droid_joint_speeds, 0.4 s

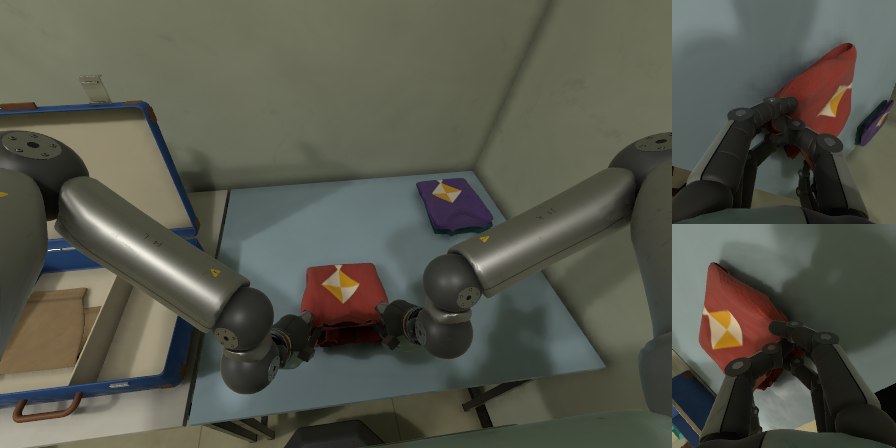R joints 91 40 -125 143 -60 -53 -32, 369 -151 817, 43 13 -89, -72 -54 -43, 0, tips 0 1 141, 23 -7 141, 0 16 150, -23 -6 141. L joints 94 14 -128 137 -53 -56 -12, 369 24 818, 47 -29 -83, 71 -45 55, 0, tips 0 -2 141, 23 6 141, 0 -17 149, -23 6 141. Torso joints 707. Base. Head -7 49. Camera 132 -10 1431, 65 -8 -75, -12 -99 0

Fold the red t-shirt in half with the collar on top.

[-0.03, -0.04, -0.02, 0.00, -0.02, -0.08, 0.03, 1.00, 0.000, 0.000, 0.000, 0.000, 0.000, 0.000, 0.000, 0.000, 0.000, 0.000, 0.000, 0.000, -0.05, -0.01, 0.00, -0.01, -0.03, -0.05, 0.00, 1.00, 0.000, 0.000, 0.000, 0.000, 0.000, 0.000, 0.000, 0.000, 0.000, 0.000, 0.000, 0.000, 0.000, 0.000, 0.000, 0.000, 0.00, 0.00]
